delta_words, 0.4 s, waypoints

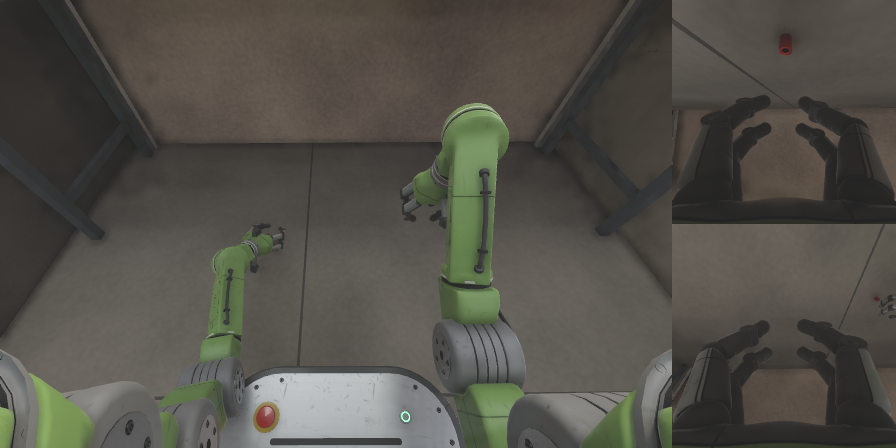R 194 480 412, 1 96 29, -100 1 -1, 30, tips 18 -23 146, 18 23 146, -18 23 146, -18 -23 146. L -214 778 566, 24 56 79, -96 0 29, 30, tips 18 23 147, 18 -23 147, -18 -23 147, -18 23 147. Base. Head 0 52. Camera 873, 0 79 61, 100 0 0

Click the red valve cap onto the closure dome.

R right 0 open 1t500500500i500500500m500500500r500500500 L down 61 near 1 tipaway 0 close 1i500500500m500500500r500500500 B500500500
